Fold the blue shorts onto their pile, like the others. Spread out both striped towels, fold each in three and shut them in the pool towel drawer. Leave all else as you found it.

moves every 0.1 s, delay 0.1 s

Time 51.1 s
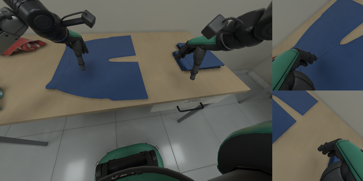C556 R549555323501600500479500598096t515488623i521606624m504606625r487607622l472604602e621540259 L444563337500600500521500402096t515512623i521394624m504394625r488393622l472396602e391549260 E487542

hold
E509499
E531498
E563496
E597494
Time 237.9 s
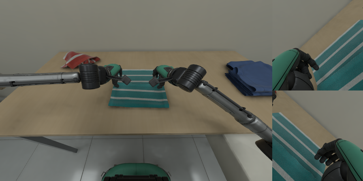C549 R526580341494595530482469593050t515514625i521579626m504579626r487580622l473582609e601570260 L475579342506595530482531407032t515486624i515421625m507457574r490460566l479461559e388527275 E500535

hold
hold
hold
hold
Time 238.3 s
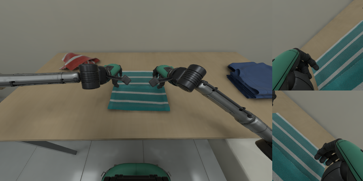C549 R526579341494595531482469593050t515514625i521579626m504579626r487580622l473582609e601570260 L475579342506595530482531407032t515486624i515421625m507457574r490460566l479461559e388527274 E500535

hold
hold
hold
hold
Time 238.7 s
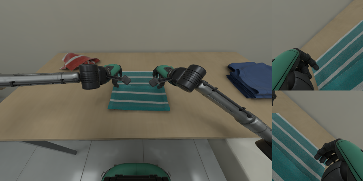C549 R526580341494595530482469593050t515514625i521579626m504579626r487580622l473582609e601570260 L475579342506595530482531407032t515486624i515421625m507457574r490460566l479461559e388527274 E500535

R501500506499500500500t500502500i500499500m500499500r500499500l500498500 L499500506499500500500t500498500i500502500
R502501513497501500500t500507499i500497499m500498499r500497500l500496500 L498501514497499501500t500493500i500506500m500500499r500500499l500500499
R503502520495501499500t500501500i500499500m500499500l500497500 L498502520495499501500t500499500i500501500m499500500r499500500l500500501
R504502524495502499500t500505500i500497500m500498500r500496500l500497500 L498502524494499501500t500494499i500505499m500500499r500500499l500499500
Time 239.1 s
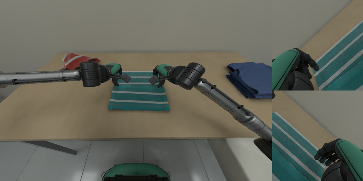C549 R527580344494596528483472594045t515518624i521577625m504578625r487578622l473579609e599570263 L475580345505596527482528406027t515482624i515425625m507457574r490460566l479461559e390526276 E500535

R504502527495502499500t500501500i500499500r500498500 L497502527494499501500t500499500i500501500m500500501r500500501l500500501
R504502528494502499500t500503500m500499500r500497500l500497500 L497502529493499501500t500497500i500504500m500499500r500499500e514494512
R505502530493502499500t500508499i500496500m500497500 L497502531493499501500t501493499i501508499m500500498r500499498l500500498e516494513
R505502531493502499500t500504500m500495500r500496500l500496500 L496502532493499501500t500497500i500503500m500500501r499500500l501500500e518496514
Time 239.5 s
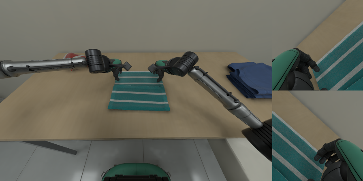C549 R528581354496598520485479597042t515519624i521576625m504577625r487575622l473577609e595569269 L474581355504598519483519403024t515480624i515426625m506457574r490460566l478461560e394525280 E500535

R505503531494502499500i500496500m500495500 L496504531493499501500t500497500i500502500m500500501r500501500e518500514
R505502530494502499500t500502500i500499500m500499500r500497500l500497500 L496503531493499501500t499501501i499499501r500500501l500500501e520499514
R505502528494502498500t500501500i500499500m500498500r500498500 L496502528494499501500t500499500i500501500
R504501525495502499500t500501500m500499500r500497500l500497500 L497501525495499501500t500493499i500507499m500500498r500500498l500500498
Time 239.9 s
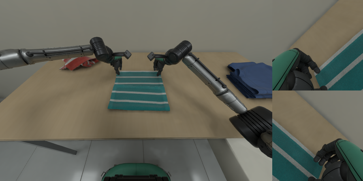C549 R531582367498600510487490599033t515524624i521572625m504572625r487571622l473573609e587566277 L472582368502600508484508402018t515476624i515430625m506457574r490460566l479461559e402524286 E500535

R503502520496502499500t500506499i500496500m500497500 L498502520495499501500t500499500i500501500m500500501r500500501l501500500
R503501516t500502500m500496500 L498501516496499501500t500495499i500505499m500500499r500500499l501500500
R502500509499500500500t500504500i500498500m500498500 L499500509t500501501i500499501m500500501r500500501l500500501
Rt500498501i500499500m500498500 L500500503t500497499i500504499
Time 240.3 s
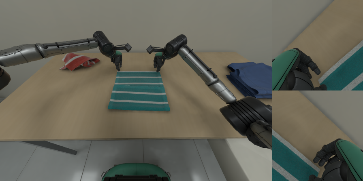C549 R532583376500600503490497599026t515528624i521568625m504569625r487568622l473570609e581562283 L471583377500600500485500401013t515473624i515433625m506457574r490460565l479461559e410525290 E500535

Lt501491498i501509498m500500497r500500498l500500498
Lt500502500i500498500m500500501r500500501l501500500
R500501500500501499500 L499501500i499495501r500500501l500500501
R501506501500502499500 L499506500501498500500
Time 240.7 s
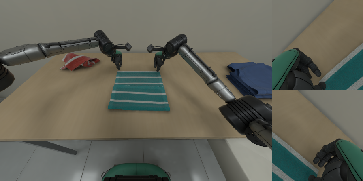C549 R532583377499600503489497599026t515526625i521568625m504567625r487568622l473570609e580562284 L471583378500600500486500401008t516470623i516437624m507457573r490460565l479461559e410525291 E500535

R501511503499502500500 L498513500503497500500
R502515503499503500500 L498516499503497499500
R502515502 L499515499503498499500
R501511501 L499511500
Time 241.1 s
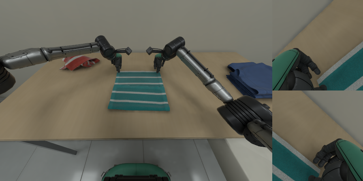C549 R533587377500600502493498600026t515526625i521568625m504567625r487568622l473570609e579563283 L471588378500600503489503401014t515474624i515433625m507457575r490460566l478461560e410527290 E500535

R500507500500501500500 L500508500
R500505500 L500506500
R500505499 L500505500
R500504499 L500504500
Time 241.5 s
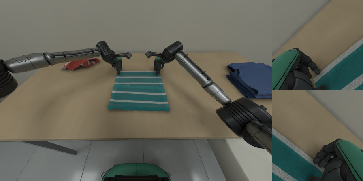C549 R533591378500600501494499600026t515526625i521568625m504567625r487568622l473570609e579564283 L470592379501600505489505401014t515474624i515433625m507457575r490460566l478461560e409529290 E500535

Lt500497500i500503500m500500499
R500502500 Lt500493499i501507499m500500497r500500498l501500498
Rt500499500 Lt501490498i502510498r500500497
Lt501493499i501506499m500500497r500500497l501499497
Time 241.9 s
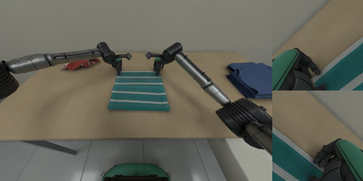C549 R533592378500600502494498600025t515527625i521568625m504567625r487568622l473570609e579565283 L471593379501600505489505401009t515471624i516438625m507457573r490460565l479461559e410530291 E500535

Rm500501500 L499502500t500498500i500501500m500500497r500500497
Lm500500497r500500497l500500498
Lt500501501i499498501m500500497r500499498l500500498
Rt500502500r500496500l500496500 Lm500500499
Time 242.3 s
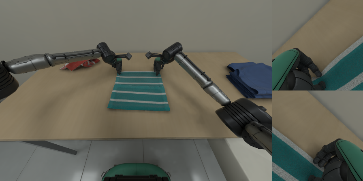C549 R533592378500600502494498600026t515527624i521567625m504567625r487568622l473570609e579564283 L470593379501600505489505401003t516467623i516441624m507457569r490460561l479460556e410530291 E500535

R500502499t501508498i500496499m500498499r500494500l500494500 L500501499t499503501i499497501m500500502r500500502l500500501
R500502498t501515496i500493498m500496499 Lm499499504r500501503e500496500
Rt501516495i500492498m500495499 L499502498i500497500r500502503
R501501498 L499502497t500501501i500501500m500500504r500500503l500500503
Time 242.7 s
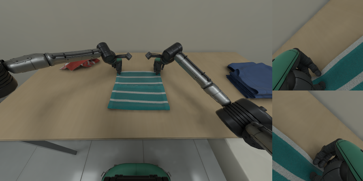C549 R533592377500600502494498600012t516536622i521563624m504565624r487562622l473565609e579565283 L470593378501600505489505401004t515467623i515438625m506456571r490460563l479460556e410529290 E500535

R501500498i500496499r500499500l499499500 Lt501496499i501507498m500501501r500499501l500500502
R500500498t500504500m500498500r500498500l499498500 L500501497t501490497i502513496m500500497r500499498l500500499
R500500498i500497500 Lt501487496i502516495m500500497l501499497
Rt500504499i500496500m500498500r500498500l500498500 L500501499t501488496i502512496m500500497r500500497
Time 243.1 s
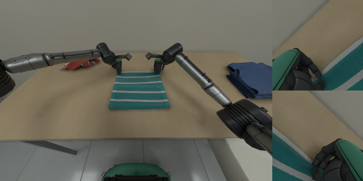C549 R533592376500600502494498600004t516542621i521560624m504562624r487561622l472563609e580565282 L470593377501600505489505401000t516462622i516443624m506456571r490460563l478460557e409529290 E500535

Rt500505498i500494499m500497499r500498500l500498500 Lm500500497r500500497l501499498
Rr500497500l500497500 Lt501490497i502512496m500500497l500500498
Rt501506498m500497499 L499502499m500500497r500500497l500500498
Lt501489496i502513495m500500497l500500498
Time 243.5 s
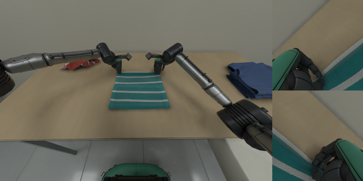C549 R533592376500600502494498600003t516542621i521560624m504560624r487558622l472560609e580565282 L470593377501600505489505401000t516461622i516444624m506456568r491460560l479460554e409528290 E500535

R500501499i499494498 L500502499m500500497r500499497l500499498
Rt500507498 L500502499m500500497l500499498
Rm500497500 Lm500499498
Rl500499500 Lt501489496r499499499
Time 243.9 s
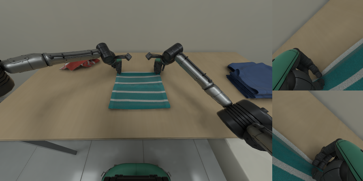C549 R533592376500600502494498600002t516543621i521560624m504560624r487557622l472559609e580565282 L470593377501600505489505401000t516460622i516444624m506456564r491459557l478459551e408528290 E500535

Ri500493498r500499500 Lm500499499
Rt501507497i500492498m500497499 Lr499499499
Rr500499500l500499500 Lr500498499
R500500500m500497499 L500501499
R500499500r500499500 L500500499
R500498500m500497499 L500499500
R500497500t501508497 L500497500
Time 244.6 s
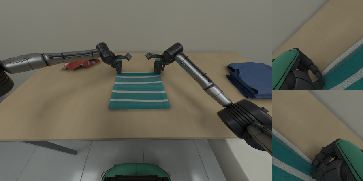C549 R533592376500600501494499600002t516542622i521560625m504559624r487556622l472558609e580565282 L470592377501600505490505401000t516460622i516444624m506455563r490457556l478458551e408528290 E500535

R500494500 L500495499
R500491499 L500492498
R500489497t501509497m500497499 L500489497i502513495
R501487496 L500487496
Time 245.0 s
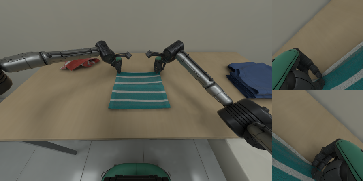C549 R533589375500600501494499600002t516542622i521560625m504559625r487555622l472558609e581564282 L470590376501600504489505401000t516460622i516444624m506455563r490457556l478458551e408527289 E500535

R500486496l500499500 L500486496
R500486496i499492498r500499500 L500486496
R500488496m500496499 L500488497
R500490497 L500491497t501488496
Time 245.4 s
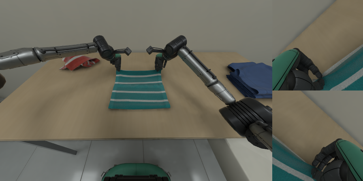C549 R533584374500600502494498600002t516542622i521560625m504559625r487555622l472557609e581563282 L470585375501600505490505401000t516461622i516444624m506455563r490457556l478458551e406526289 E500535

Rt501510497i500491497r500499500l500499500 L500494498
Rt501510496 Li502514495
R500500500m501496498
Rt501511496i500490497r500499500l500499500
R500499499 L500499499t501487495i503514494
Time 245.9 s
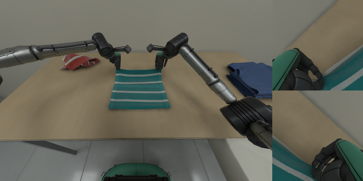C549 R533582373500600501494499600001t516542622i521560625m504558625r487554622l472556609e581562283 L470583374501600504490505401000t516461623i516445625m506455563r490457556l478458551e406525288 E500535

R500493495501499500500e506496499 L500493495
R500486490 L500486491500501500500
R501479485502498500500 L500479486i502514494
R500477482 L500477482500502500500e489489492
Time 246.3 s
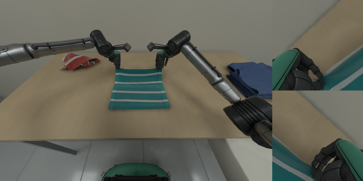C549 R533578371500600503493497600001t516542622i522560626m504558625r487553622l472555609e583561282 L470579372501600505489505401000t517461623i518445625m506455563r490457556l478458551e404523287 E500535

R500478481502498500500 L500478481501502500500e488486490
R500481480 L500482481e489491491
R500485481501498500500 L500486481500501500500e489495491
R500490482501498500500 L500490482500501500500e490497492
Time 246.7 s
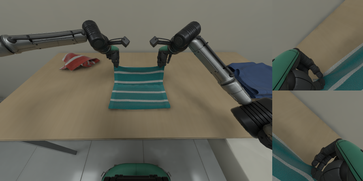C549 R533569362500600506490494599001t517542622i522560626m504558625r487553622l472555609e588560280 L470570363501600506487506401000t517461623i518445625m506455563r490457556l478458551e398519283 E500535

R500491482502499500500 L500491483501501500500e491495492
R500492482 L500493483501501500500
R500493481501499500500 L500493482502501500500
R499495481501498501500 L500495482502501500500
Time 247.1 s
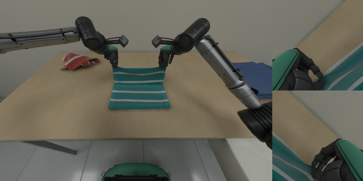C549 R533566354500600509489492599001t517543622i522560626m504558625r487553622l472555609e592561277 L470567355501600508485508401000t517461623i518445625m506455563r490457556l478458551e394517279 E500535

R499496481502498501500 L500496482502501500500
R500497481 L500497481
R500500479501499500500 L500499480502500499500
R500503478501499500500 L501502478
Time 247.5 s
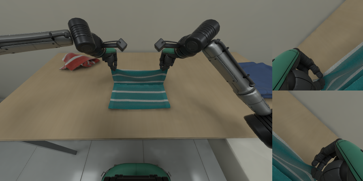C549 R533564347499599511487489599001t517543622i522560626m504558625r487553622l472555609e595562274 L470565349501599510484511402000t517461623i518445625m506455563r490457556l478458551e391517276 E500535

R500505477502498500500 L500506476502501500500
R500507476 L500508476e490501490
R500510476501498500500 L500510476501501500500e492502491
R500511477501499500500 L500510477502501500500e492503491
